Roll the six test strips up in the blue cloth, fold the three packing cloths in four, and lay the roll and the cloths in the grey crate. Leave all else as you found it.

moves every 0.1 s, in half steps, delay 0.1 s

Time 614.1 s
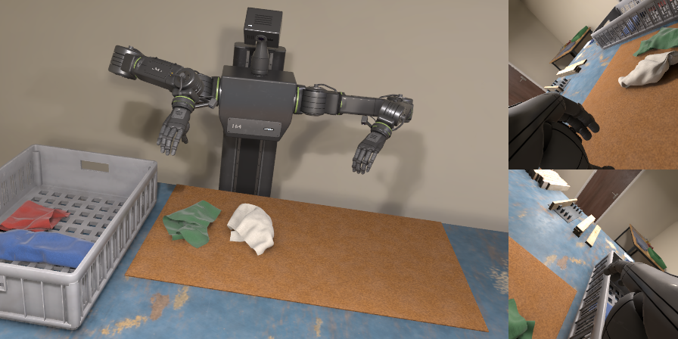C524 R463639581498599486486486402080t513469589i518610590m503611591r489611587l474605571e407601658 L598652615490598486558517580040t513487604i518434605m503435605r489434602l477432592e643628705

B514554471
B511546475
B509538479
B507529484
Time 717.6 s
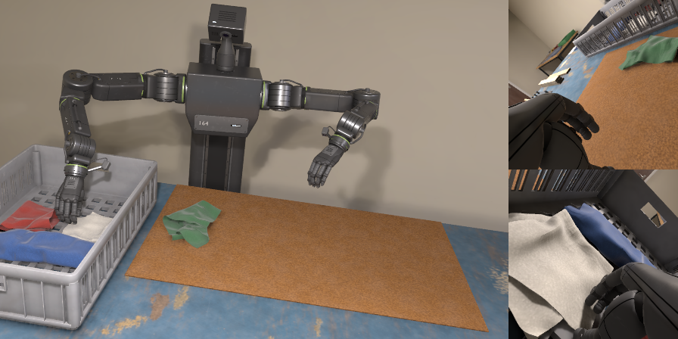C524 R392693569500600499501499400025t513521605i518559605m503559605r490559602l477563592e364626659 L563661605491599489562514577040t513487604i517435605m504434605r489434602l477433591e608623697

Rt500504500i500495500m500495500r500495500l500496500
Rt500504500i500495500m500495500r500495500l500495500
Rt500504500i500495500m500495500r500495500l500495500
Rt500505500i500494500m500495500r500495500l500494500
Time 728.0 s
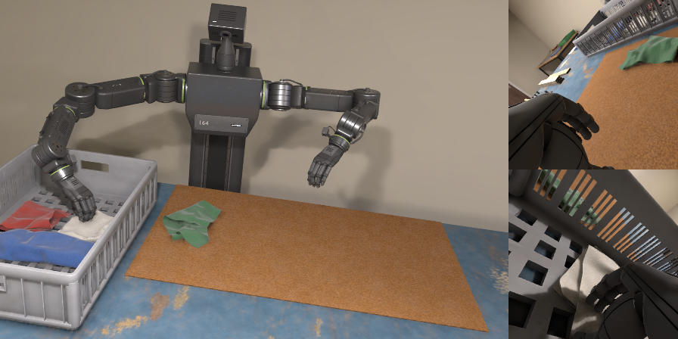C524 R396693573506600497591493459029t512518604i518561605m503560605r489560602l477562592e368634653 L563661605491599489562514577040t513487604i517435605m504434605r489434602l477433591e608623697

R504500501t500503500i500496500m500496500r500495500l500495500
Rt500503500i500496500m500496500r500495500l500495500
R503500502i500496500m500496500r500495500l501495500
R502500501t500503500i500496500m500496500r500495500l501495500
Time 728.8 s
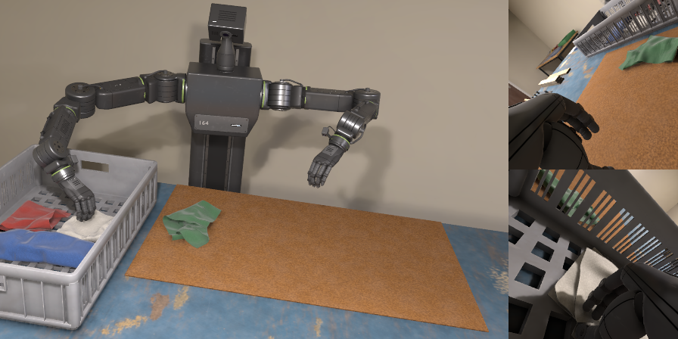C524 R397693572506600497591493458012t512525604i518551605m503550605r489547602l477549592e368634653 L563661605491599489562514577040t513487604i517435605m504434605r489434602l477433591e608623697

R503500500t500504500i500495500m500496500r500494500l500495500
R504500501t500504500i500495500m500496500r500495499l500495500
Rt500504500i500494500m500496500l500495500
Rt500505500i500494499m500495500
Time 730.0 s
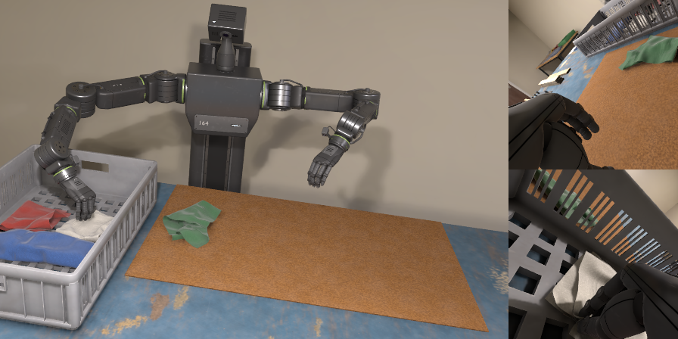C524 R399693572507600497591492458000t512531606i518541605m503541606r489538602l476540592e369633652 L563661605491599489562514577040t513487604i517435605m504434605r489434602l477433591e608623697

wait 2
R500494503
R502488504500502500500
R505482503500504500500
R505478503499504502500
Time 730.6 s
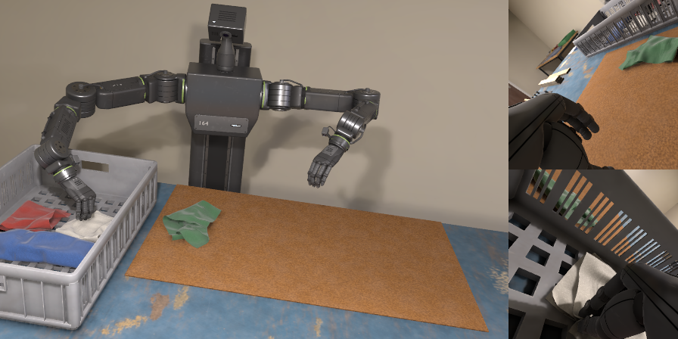C524 R399692572507600497591492458000t512531606i518541605m503541605r489538602l476540592e369633652 L563661605491599489562514577040t513487604i517435605m504434605r489434602l477433591e608623697

R504478505499504502500
R502480504500504500500
hold
hold
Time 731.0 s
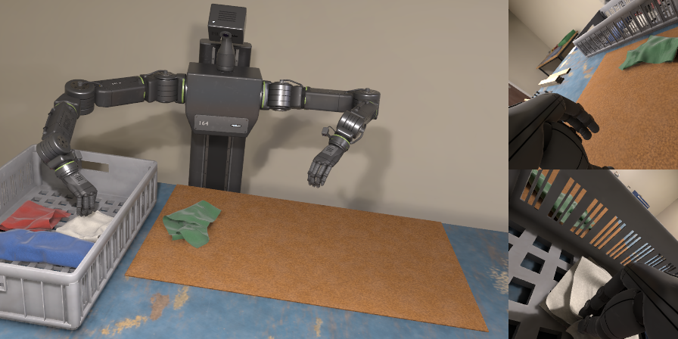C524 R400689572507600496589493456000t512531606i518541605m503541605r489538602l476540592e368631653 L563661605491599489562514577040t513487604i517435605m504434605r489434602l477433591e608623697

hold
R500498503
R502496504
R508494506500504503500
R515492506500506503500
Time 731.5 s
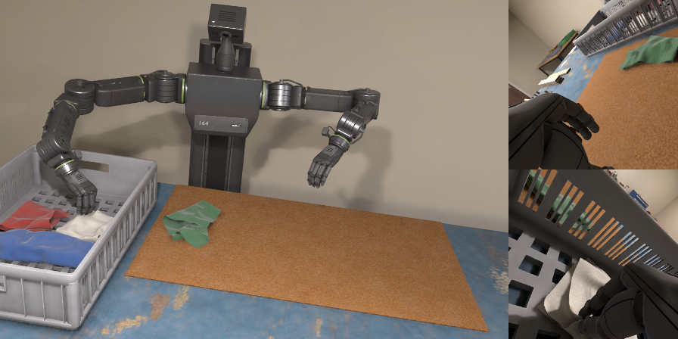C524 R400688572507600497589492455000t512531606i518541605m503541605r489538602l476540592e367631654 L563661605491599489562514577040t513487604i517435605m504434605r489434602l477433591e608623697

R520490507500510503500
R521490508502512501500
R522494511502514501500
R520500514502516501500
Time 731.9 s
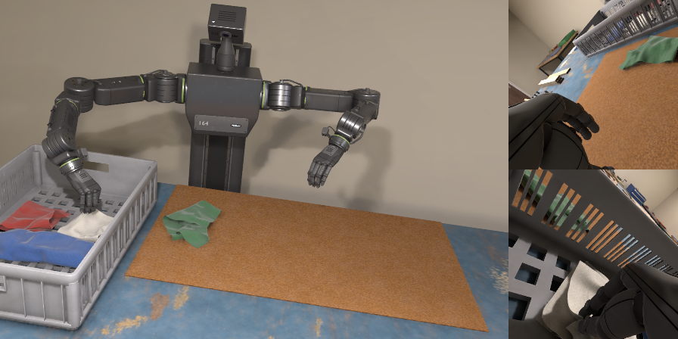C524 R403687573505600497587494451000t512531606i518541605m503541605r489538602l476540592e367630655 L563661605491599489562514577040t513487604i517435605m504434605r489434602l477433591e608623697

R520506514500516503500
R518510513502516504500
R514516512502514504500
R509518509502512504500
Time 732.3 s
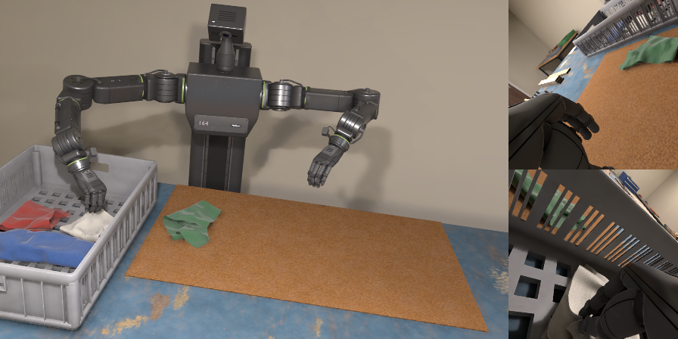C524 R406688575503600498582496443000t512531606i518541605m503541605r489538602l476540592e365629657 L563661605491599489562514577040t513487604i517435605m504434605r489434602l477433591e608623697

R504518508502508504500
R501514506502506504500
R502508504
R500504503502502501500
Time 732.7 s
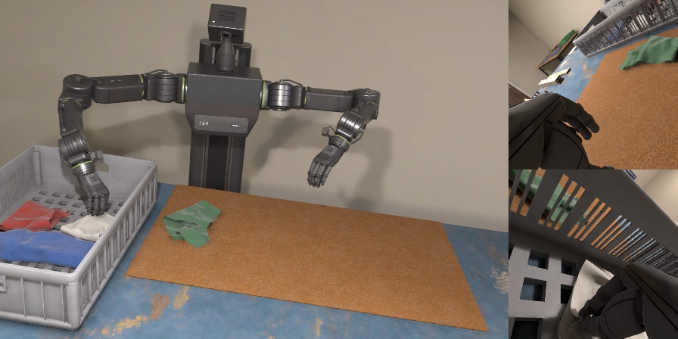C524 R407691576501600499579499438000t512531606i518541605m503541605r489538602l476540592e365629657 L563661605491599489562514577040t513487604i517435605m504434605r489434602l477433591e608623697

hold
hold
hold
R499496502t501512496i499495498r500501501l500501500
R498494503t501505498i499502500m500504500r499507501l499506501
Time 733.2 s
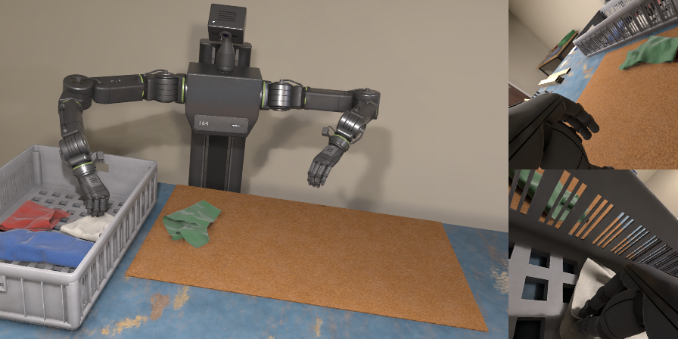C524 R407691576500600500578500437000t512531606i518541605m503541605r489538602l476540592e365629657 L563661605491599489562514577040t513487604i517435605m504434605r489434602l477433591e608623697

R497492505t501494499i500512501m500514501r499514501l498518501
R495492507t501488499i500518501m500517500r499519500l499518501
R495492507t501487500i500517500m500514500r500515500l501513499
R497492505t500492500i500510499r501508499
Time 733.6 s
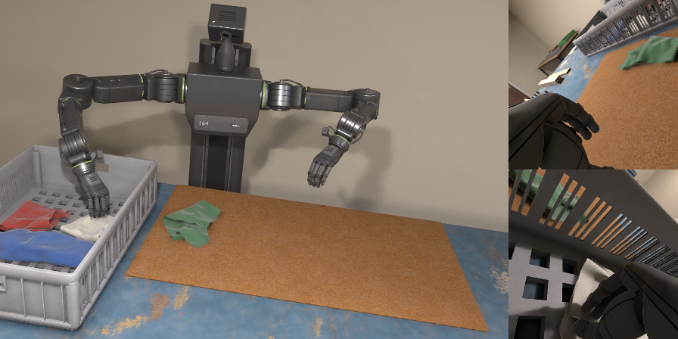C524 R406690576500600500578500437017t513524605i518553606m503555606r488554603l475557593e364629658 L563661605491599489562514577040t513487604i517435605m504434605r489434602l477433591e608623697

R497492505r501503500l502504499
R497492505
R497492505
R497490505
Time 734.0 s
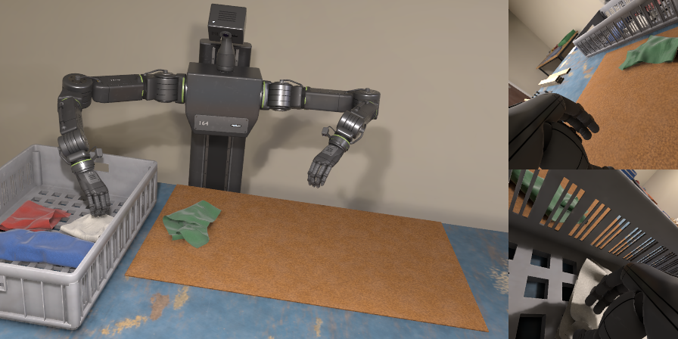C524 R406689577500600500578500437027t513519605i518560605m503559606r489560602l477561592e364629658 L563661605491599489562514577040t513487604i517435605m504434605r489434602l477433591e608623697

R497490505e501492498
R495492507
R497492505
R498494503
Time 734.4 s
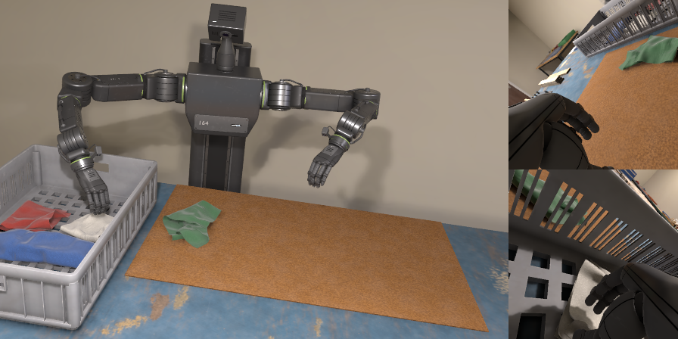C524 R405688578500600500578500438028t513519605i518560605m503559606r489560603l477562592e364627659 L563661605491599489562514577040t513487604i517435605m504434605r489434602l477433591e608623697

R499494502
hold
hold
hold
R499486502500502500500t500495500i500504500m501505500r500505500l500505500
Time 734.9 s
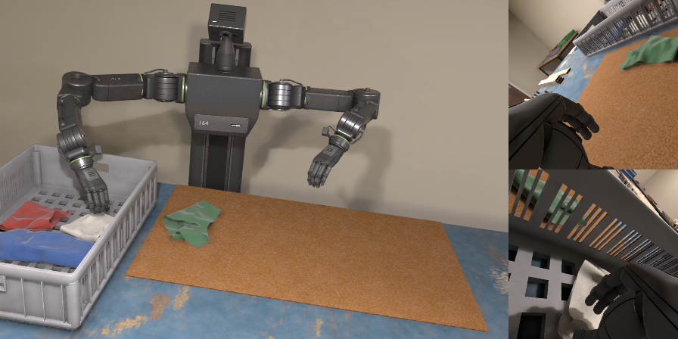C524 R405687578500600500578500437028t513519605i518560605m503559606r489560603l477562592e363627659 L563661605491599489562514577040t513487604i517435605m504434605r489434602l477433591e608623697

R500474503500506500500i500505500
R502452501500510500500
R502436501500514500500
R503418502498520499500
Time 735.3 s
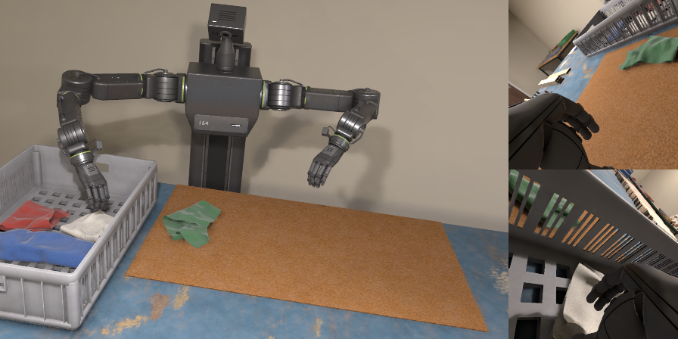C524 R405683578500600500576500435037t513515605i518565605m504564606r489565603l477566592e363626660 L563661605491599489562514577040t513487604i517435605m504434605r489434602l477433591e608623697

R503408502498524499500
R504404501497528498500e495470514
R504402501497530498500e497470510
R506402499495530497500e498466513
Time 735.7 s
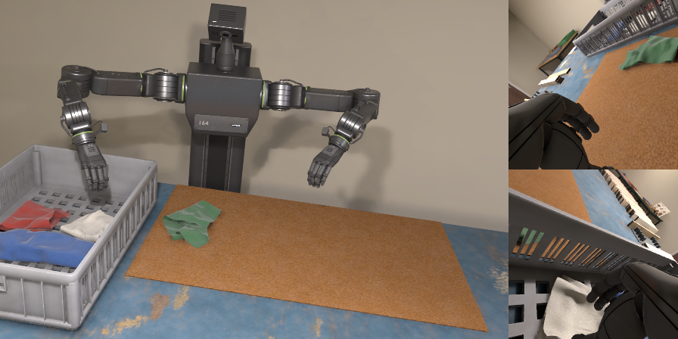C524 R405667577501600499565498424037t513514605i518565605m504564606r489565603l477566592e361622663 L563661605491599489562514577040t513487604i517435605m504434605r489434602l477433591e608623697

R507402500495530497500
R516406499493532495500
R528412498495532497500
R549430493495530497500
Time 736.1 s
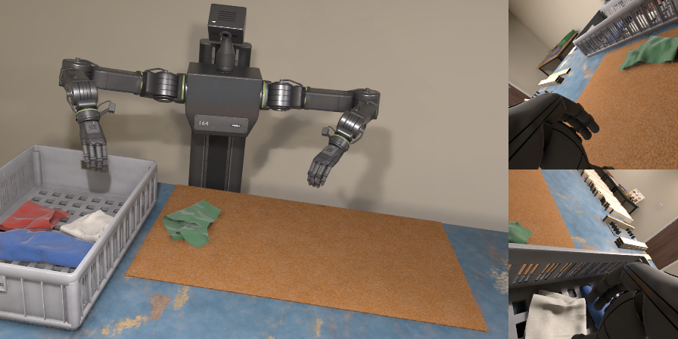C524 R407651577503600495550494414037t513514605i518565605m504564606r489565603l477566592e361617665 L563661605491599489562514577040t513487604i517435605m504434605r489434602l477433591e608623697

R570450491497528498500
R585472487497524498500
R594486485496522499500
R595494484498520499500e550462450
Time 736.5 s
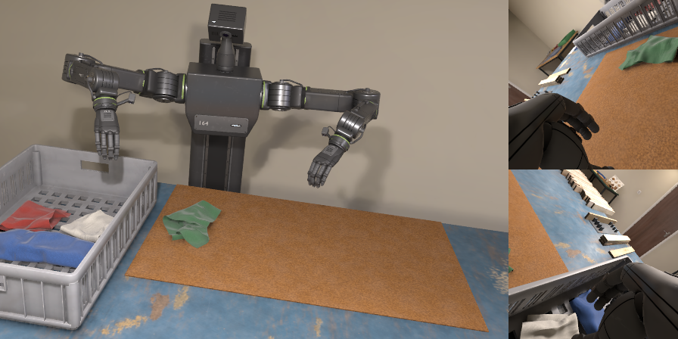C524 R419643575503600493535492407037t513514605i518565605m504564606r489565603l477566592e365611661 L563661605491599489562514577040t513487604i517435605m504434605r489434602l477433591e608623697

R596496485498520499500e556460449
R592496484498518499500e559462451
R588496486496518499500
R579496489496516499500
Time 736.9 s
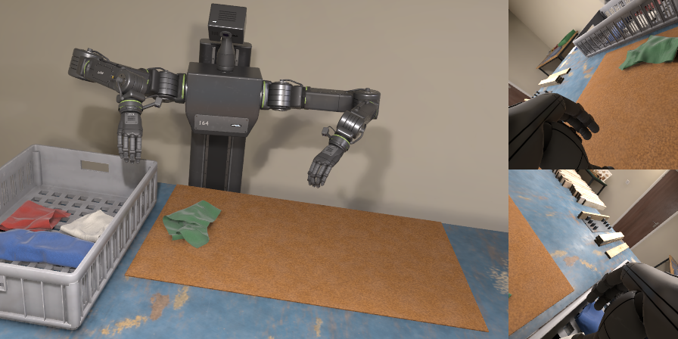C524 R435642571502600492524491403037t513514605i518565605m504564606r489565603l477566592e374605653 L563662605491599489562514577040t513487604i517435605m504434605r489434602l477433591e608623697

R569496490497514498500
R557496492498512499500
R546498494498510499500
R535498495
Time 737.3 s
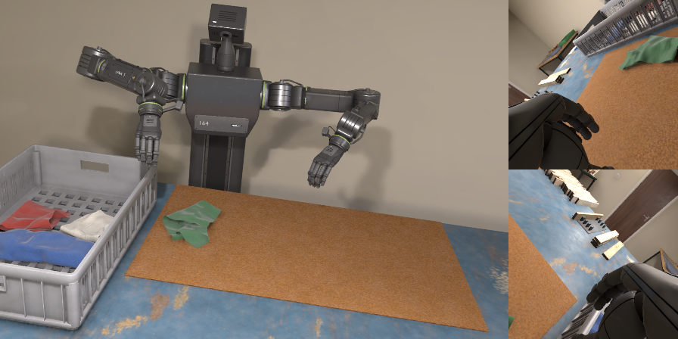C524 R447642569502599490516490402037t513514605i518565605m504564606r489565603l477566592e383601646 L563661605491599489562514577040t513487604i517435605m504434605r489434602l477433591e608623697

R524498497500504500500
R513498499500502500500
hold
hold
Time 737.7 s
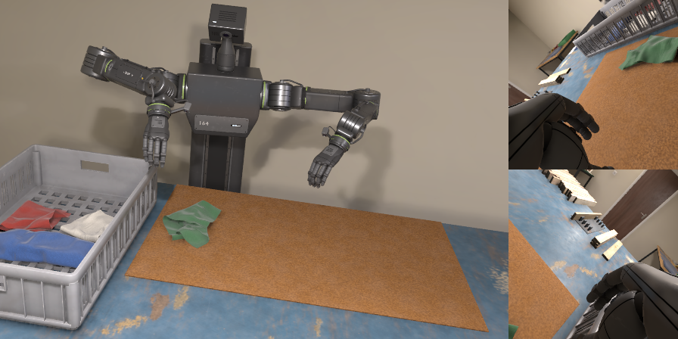C524 R452641568501599490513490401037t513514605i518565605m504564606r489565603l477566592e387600643 L563662605491599489562514577040t513487604i517435605m504434605r489434602l477433591e608623697

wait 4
R496500502
hold
hold
hold
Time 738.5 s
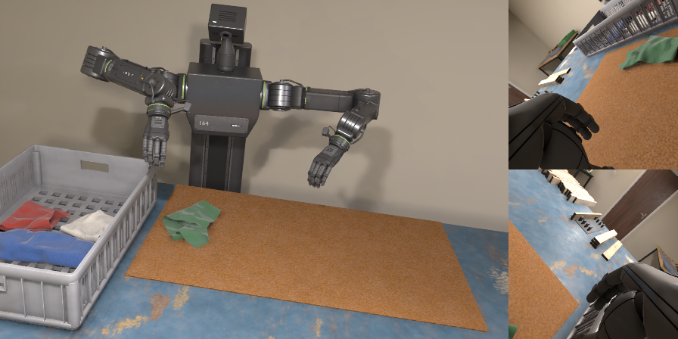C524 R451642568501599490513490401037t513514605i518565605m504564606r489565603l477566592e387600643 L563661605491599489562514577040t513487604i517435605m504434605r489434602l477433591e608623697

L488500496t500498500i500502500m500502500r500502500l500502500
L475500487500498500500t500494499m500501500
L454502475501494498500t500498500m500502500
L437504465502492497500t500493499i500503500
L421504456502492497500t500501500i500500501
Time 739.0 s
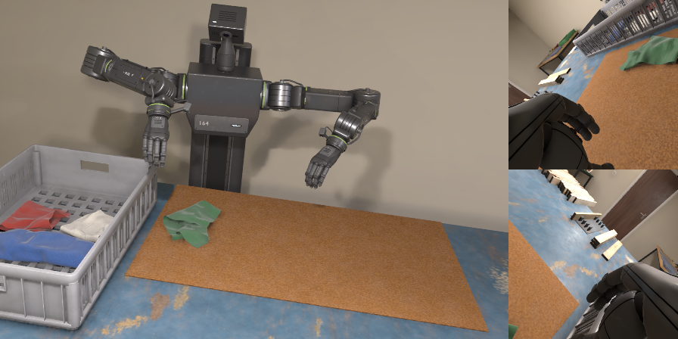C524 R451642568501599490513490401037t513514605i518565605m504564606r489565603l477566592e387600643 L560662603491599490561514578035t513484604i517436605m504436605r489436602l477434591e607622694

L409506448502490497500
L404506445501490498500i500499500e455468407
L403506443503488500500e447464406
L402506445501490498500
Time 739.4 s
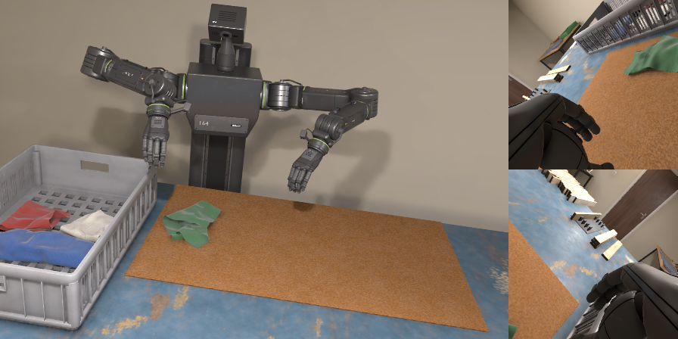C524 R451642568501599490513490401037t513514605i518565605m504564606r489565603l477566592e387600643 L546663595494599491557511581035t513484604i517436606m504437605r489436602l477434591e602618680

L400506444502490497500
L400506444502490497500
L401506442502488497500
L403506443501488498500e416486418
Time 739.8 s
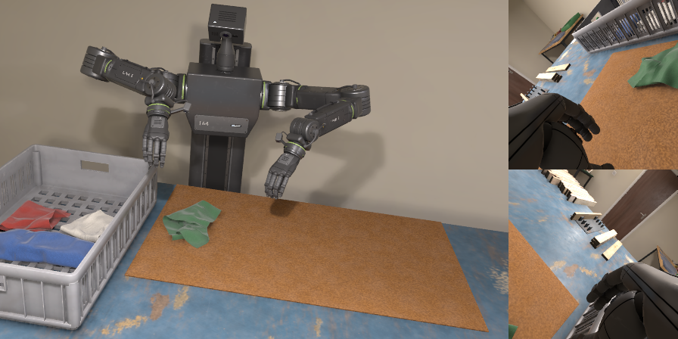C524 R451642568501599490513490401037t513514605i518565605m504564606r489565603l477566592e387600643 L529665585496600493552508585035t513484604i517436605m504437605r489436602l477434591e591613665

R500498503 L403510443501488498500e409488424
L403516446501488498500e404494427
L403522446503488500500e399504431
L407530449504488498500
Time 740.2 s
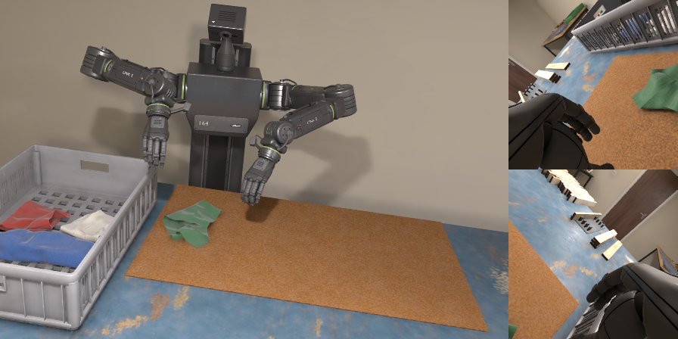C524 R451642568501599490513490401037t513514605i518565605m504564606r489565603l477566592e387600643 L512667575497600495547505588035t513484604i517436605m504437605r489436602l477434591e576610651

L410538451504488498500
L414542456501488498500
L420542461501490498500
L431538466501490498500
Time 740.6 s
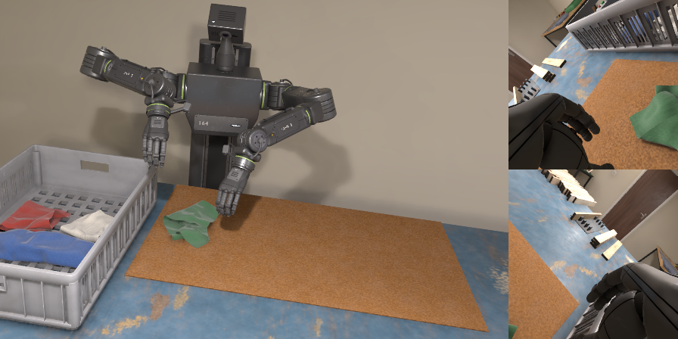C524 R451642568501599490513490401037t513514605i518565605m504564606r489565603l477566592e387600643 L496673566499600498540502591035t513484604i517436605m504437605r489436602l477434591e558614641

L440534470501492498500
L451530475501492498500
L461524479
L472518485500496500500
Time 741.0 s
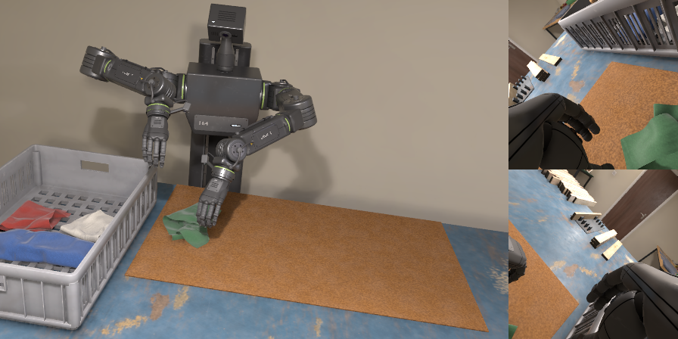C524 R451642568501599490513490401037t513514605i518565605m504564606r489565603l477566592e387600643 L485679561500600500536500593035t513484604i517436605m504437605r489436602l477434591e544620637

L480512491
L490506497500498500500
hold
hold
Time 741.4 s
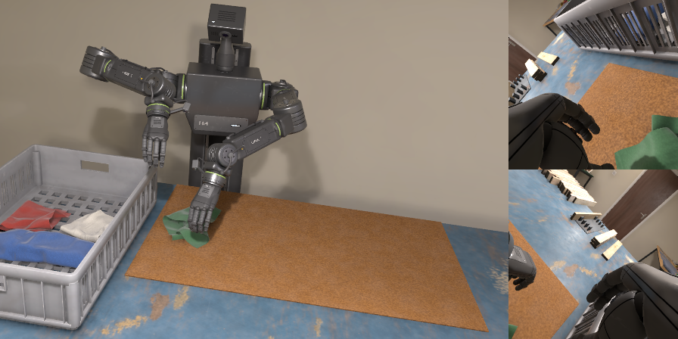C524 R451642568501599490513490401037t513514605i518565605m504564606r489565603l477566592e387600643 L480682558500600500534500594035t513484604i517436605m504437605r489436602l477434591e538623635

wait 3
L503498502
L506498502e496496499
hold
hold
